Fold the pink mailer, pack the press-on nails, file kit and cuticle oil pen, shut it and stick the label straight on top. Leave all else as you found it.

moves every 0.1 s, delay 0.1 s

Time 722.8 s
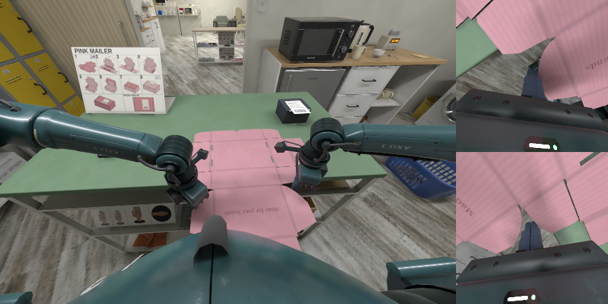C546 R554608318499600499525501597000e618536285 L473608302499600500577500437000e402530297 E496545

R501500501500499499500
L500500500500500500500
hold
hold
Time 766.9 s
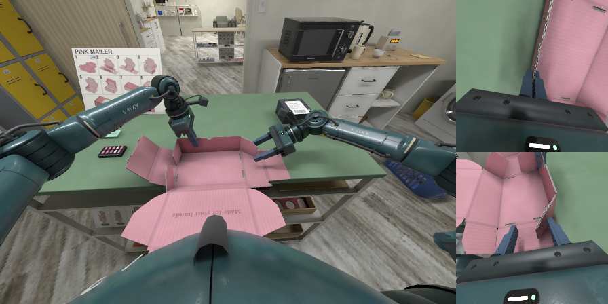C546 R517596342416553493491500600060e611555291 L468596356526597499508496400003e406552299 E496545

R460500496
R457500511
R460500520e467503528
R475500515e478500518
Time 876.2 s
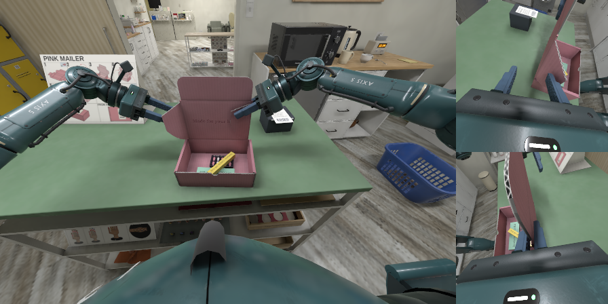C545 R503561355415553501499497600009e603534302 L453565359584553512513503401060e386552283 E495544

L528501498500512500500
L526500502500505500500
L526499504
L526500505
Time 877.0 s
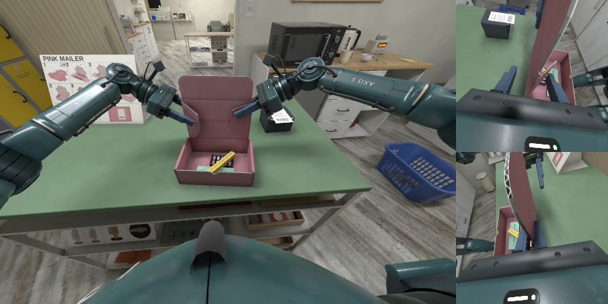C545 R504561356415553503502497600009e603534302 L470565359585553500497503400061e396552292 E495544

L500500500500499500460
L500500500500499500460
L500500500500500500460
L500500501500500500460
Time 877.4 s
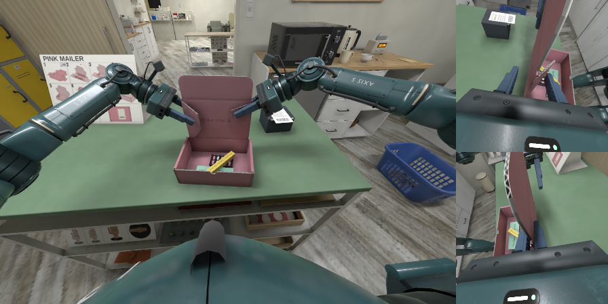C545 R503561356415553504502497600009e603534302 L471565359585553500498503400046e396552291 E495544

L500499501500500500460
hold
hold
hold
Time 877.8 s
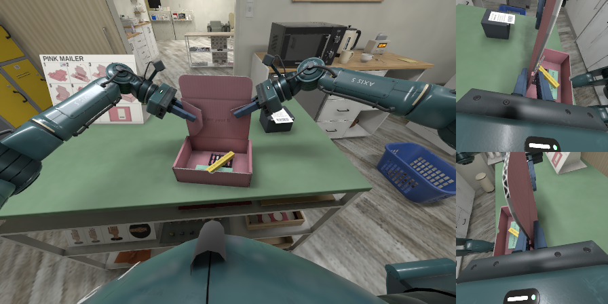C545 R503561356415553503501496600009e603534302 L471565359585553499497503400009e396552292 E495544

hold
hold
L500500501
L500500498
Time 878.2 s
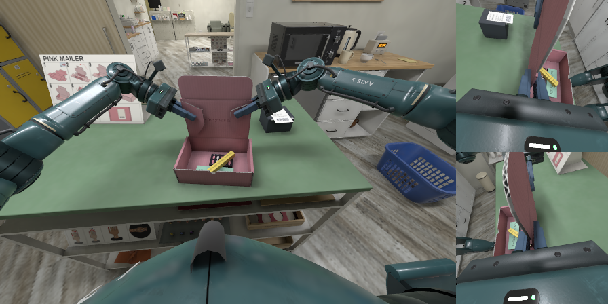C545 R504561356415553503501496600009e603534302 L471565359585553498496503400008e396551292 E495544

L499500495
L499500494
L500501495
hold
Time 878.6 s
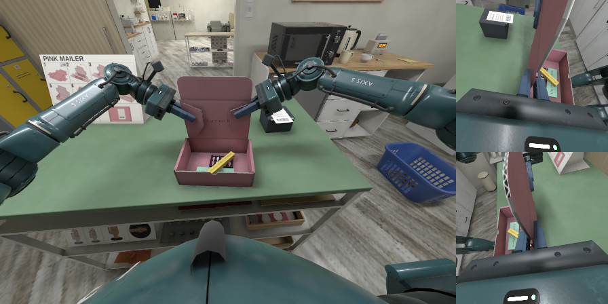C545 R503561355415553501499497600009e603534302 L470565357585553500498503400007e394552290 E495544

hold
hold
L501500499500500500540
L501500499500500500540
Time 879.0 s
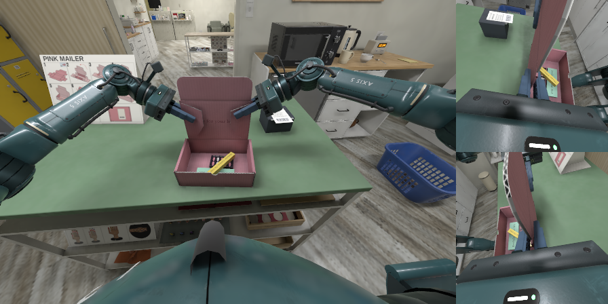C545 R503561356415553502500497600009e603534302 L470565357585553500498503400014e394552290 E495544

L500500499500500500540
L500500499500500500540
L500500500500500500540
L501500500500500500540
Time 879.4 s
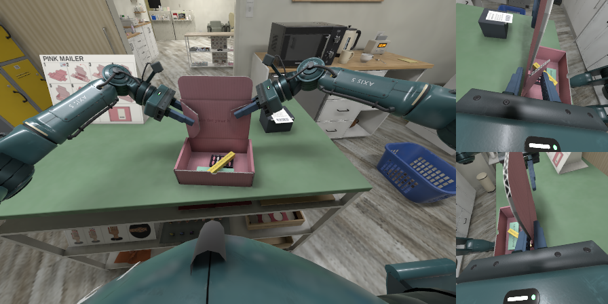C545 R504561356415553503501497600009e603534302 L470565356585553500498503400046e393552290 E495544

L501500500500500500540
L501500500500500500540
L500500500500500500540
L500500500500500500538
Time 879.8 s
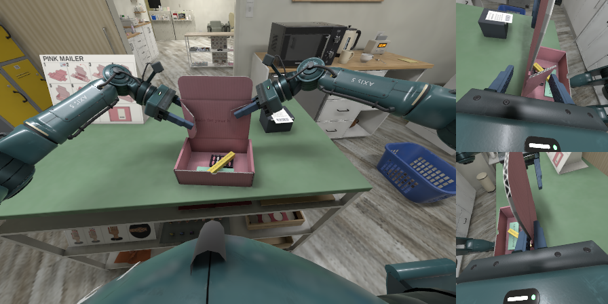C545 R503561356415553503501497600009e603534302 L471565356585553500498503400082e393552290 E495544

hold
hold
hold
hold
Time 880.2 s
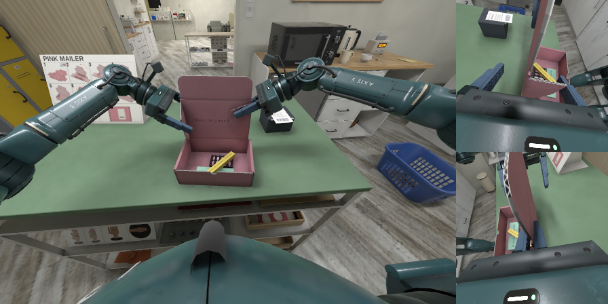C545 R503561356415553503501497600009e603534302 L471565356585553500498503400110e393552290 E495544

hold
hold
hold
hold
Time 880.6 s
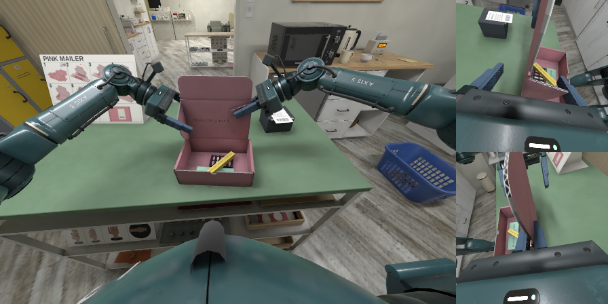C545 R503561356415553503501497600009e603534302 L471565356585553500498503400110e393552290 E495544

L499499498
L499495493
L500488490
L500478489
L502469490500500501500e494483498
